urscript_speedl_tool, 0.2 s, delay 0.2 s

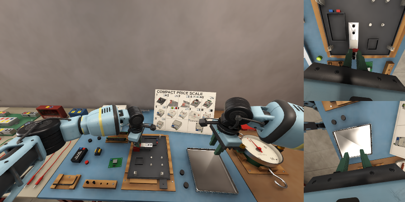R 276 417 263, -1 100 0, 2 0 100, 33. L -76 523 356, 1 100 0, -25 0 -97, 14. Base. Camera 602, 0 55 84, 100 0 0

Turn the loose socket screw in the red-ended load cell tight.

speedl(in_tool([0.000, 0.000, 0.000, 0.00, 0.00, 0.00]), a=5) # right
rq_move(179) # right
speedl(in_tool([-0.001, -0.006, 0.000, 0.00, 0.01, -1.54]), a=5) # left
rq_move(223) # left
set_base([0.000, 0.000, 0.00])
